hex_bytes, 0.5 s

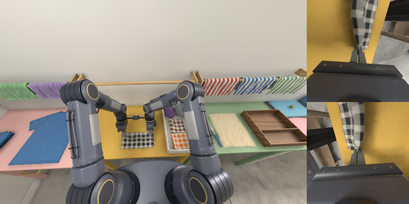R -23 740 326, 1 91 -41, -4 41 91, 2. L -214 739 318, 2 91 -40, 4 -41 -91, 3. Base. Head -3 49. Camera 803, 0 75 66, 100 0 0

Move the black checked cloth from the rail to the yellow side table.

8019888839517EF806F827FC68288C6C17F37F8F81800800800800800
